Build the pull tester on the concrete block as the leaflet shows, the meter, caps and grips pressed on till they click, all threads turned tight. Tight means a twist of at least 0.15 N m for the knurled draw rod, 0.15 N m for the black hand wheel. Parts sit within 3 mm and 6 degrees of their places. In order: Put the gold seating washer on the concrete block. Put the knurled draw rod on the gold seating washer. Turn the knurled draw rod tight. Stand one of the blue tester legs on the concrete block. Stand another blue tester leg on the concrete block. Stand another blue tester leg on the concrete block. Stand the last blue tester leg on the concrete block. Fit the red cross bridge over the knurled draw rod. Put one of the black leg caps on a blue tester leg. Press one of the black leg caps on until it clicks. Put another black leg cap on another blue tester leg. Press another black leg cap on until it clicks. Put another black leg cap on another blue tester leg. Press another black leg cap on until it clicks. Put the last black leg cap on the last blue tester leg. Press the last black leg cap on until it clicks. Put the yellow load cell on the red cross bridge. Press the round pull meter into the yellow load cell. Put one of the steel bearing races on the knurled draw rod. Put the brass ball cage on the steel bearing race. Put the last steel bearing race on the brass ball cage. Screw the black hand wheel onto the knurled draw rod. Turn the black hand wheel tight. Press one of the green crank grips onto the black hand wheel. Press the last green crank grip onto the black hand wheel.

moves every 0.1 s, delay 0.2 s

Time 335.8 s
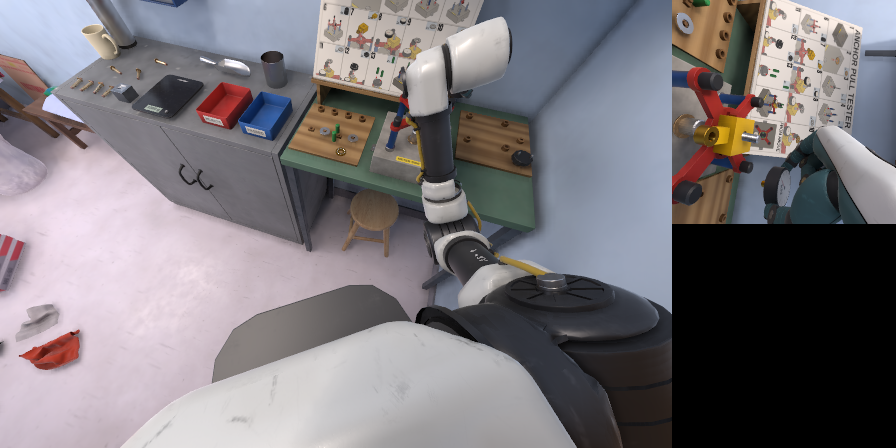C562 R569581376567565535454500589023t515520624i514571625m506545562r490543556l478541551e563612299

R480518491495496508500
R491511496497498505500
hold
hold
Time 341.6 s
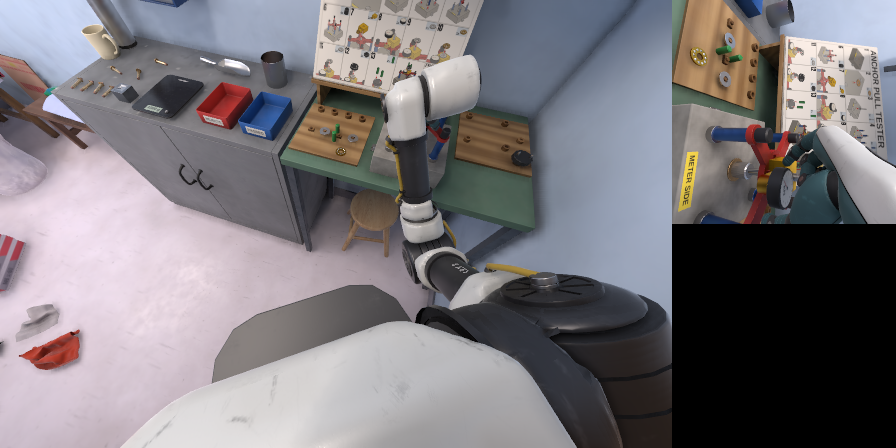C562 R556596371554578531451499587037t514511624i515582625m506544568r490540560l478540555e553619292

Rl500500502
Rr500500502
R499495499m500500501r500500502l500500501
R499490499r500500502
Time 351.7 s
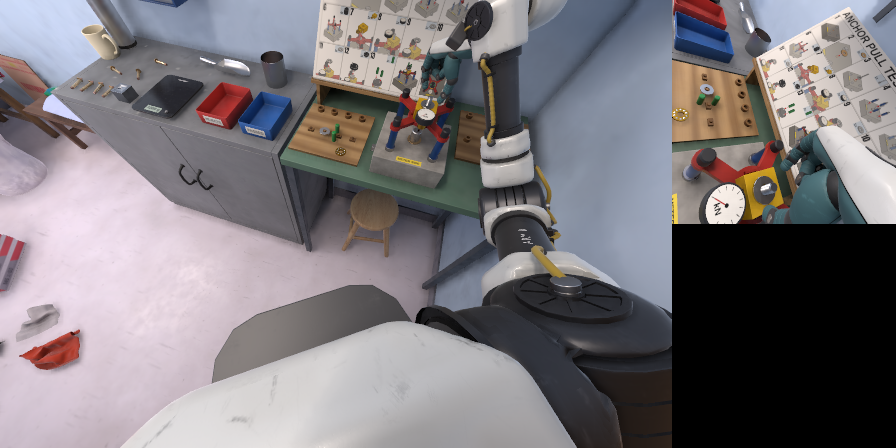C562 R562588385506600503455500589027t515518624i515576625m507543574r490540566l479539560e584594306

Rt500475498i500524497
Rt501481497
Rt500490498
hold
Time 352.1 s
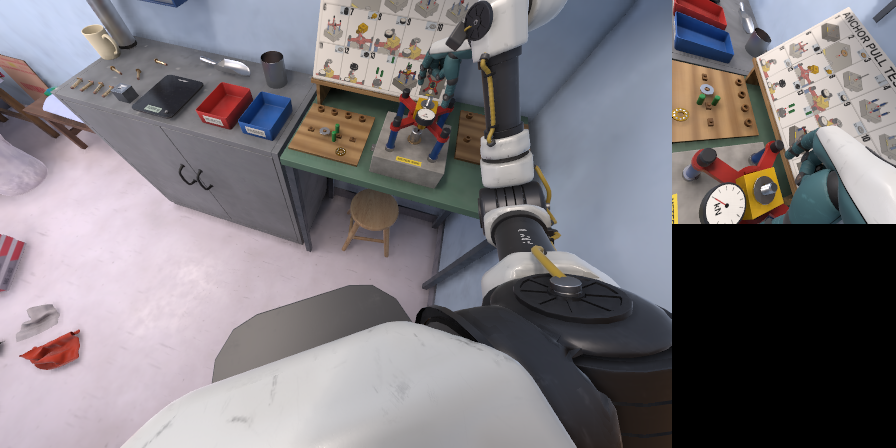C562 R562588385506600503455500589059t515498625i515599625m507543574r490540566l479539560e584594306

hold
hold
hold
R485496500500502501500t500503501i500495501
R469495502499504502500t500512501i500482497
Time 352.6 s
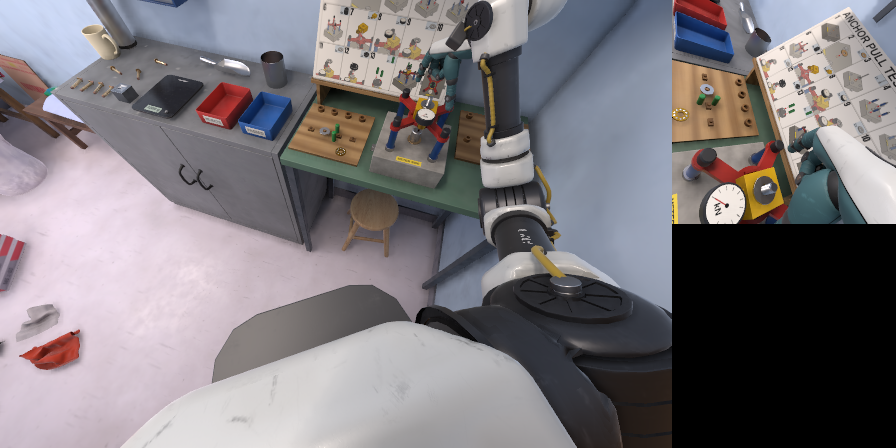C562 R562588385506600503455500589072t515488623i515605624m507543574r490540566l479539560e584594306

R451498506498508504500t500511501
R442505508498510506500t500512500i500485489
R440516507498513507500t500509496i501488486
R444525504498514507500t500511489i501491488
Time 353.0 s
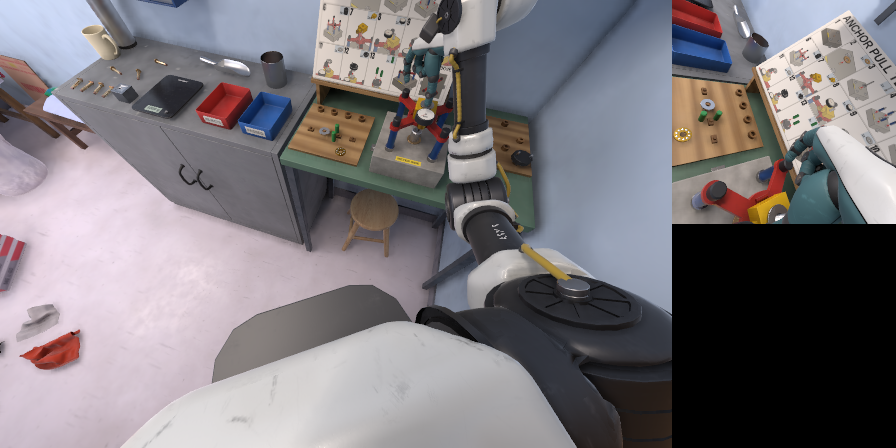C562 R549588387502600501461500592052t515499624i515587621m507543574r490540566l479539560e570597311

R449533501498515507500t501512483i501497493
R452539499499515506500t501510486i501499498
R455546497499514505500t499502499i500497499m500500499l500500499
R458552496499512504500t499500500i500499500m499500500l500499500
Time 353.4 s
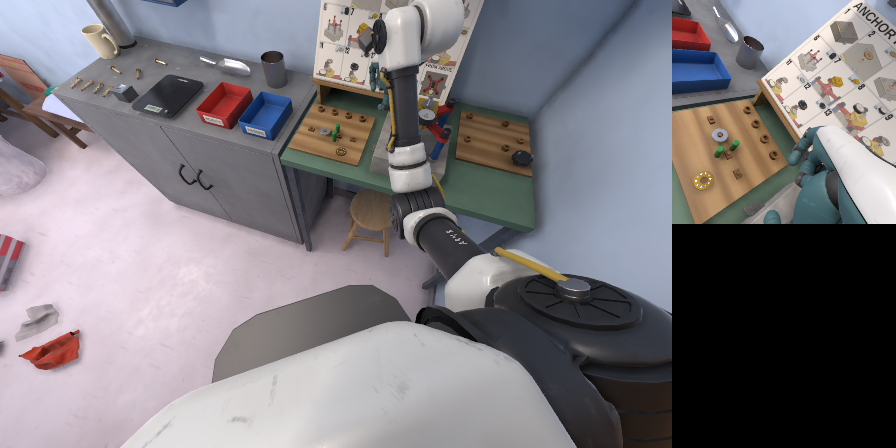C562 R527599388492600498479500598032t516513611i516577607m507543574r490540566l479539560e545604310

R466559495500510503500t500501499i500499500l500500499
R475561496501507502500t500504496i500498500m500500498r500500498l500500498
R487555497501504501500t500499500i500500501m501500500r500500501l500501500
R494542498t500501501i500498500m500500499r500500499l500500499
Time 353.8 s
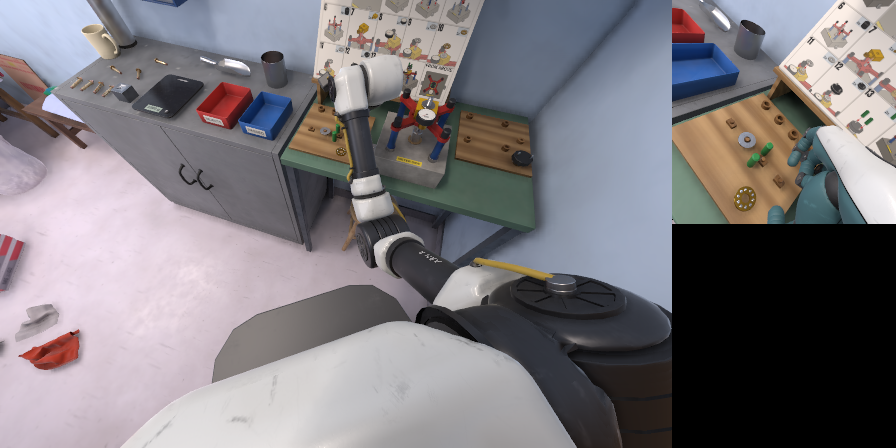C562 R512620387487599499495500600029t516516609i516575607m506543574r490540565l479539559e529613298

R498523499t501500498i500502500m500500502r500500501l500500502
R499508499m500500501
R500500499500500500500m500500501
hold
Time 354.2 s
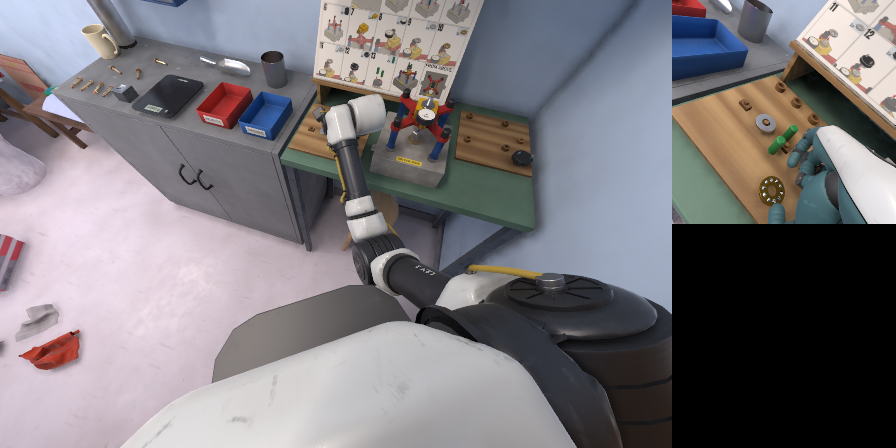C562 R510635387486599500497500600027t516517608i516575607m506543574r491540565l479539559e527619290

hold
R499505499
R499512498
R499516498
R499512499
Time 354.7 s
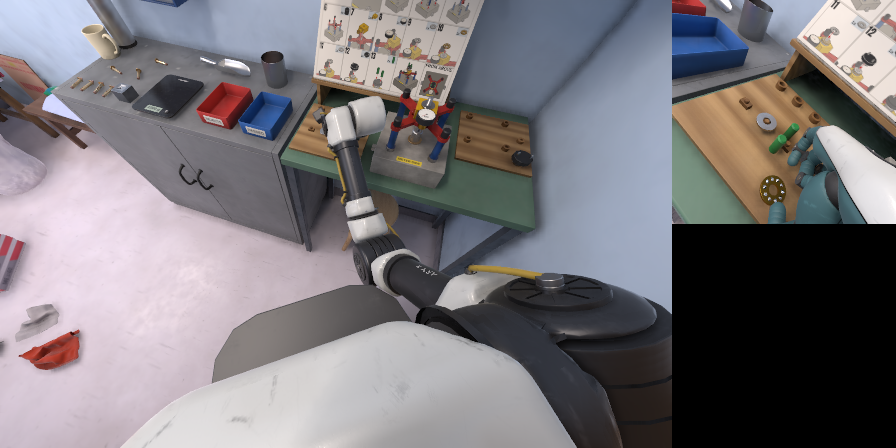C562 R510637387486599500497500600027t517518606i516576607m506543574r491540566l479539560e528619290

R500506499
hold
hold
R499498499
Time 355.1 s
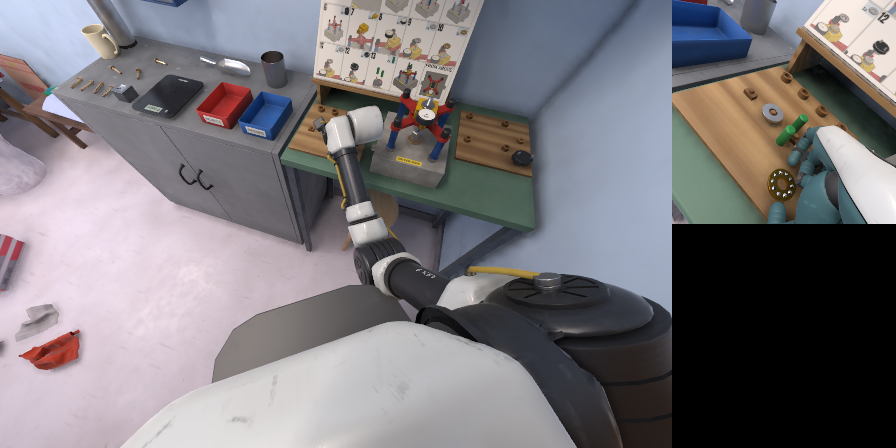C562 R510642387486599500497500600027t517518606i516576607m506543574r491540566l479539560e528620288

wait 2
Rt500505500i500495500
R499498499
R498498498i500495500
Rt500502500i500495500
Ri500495500
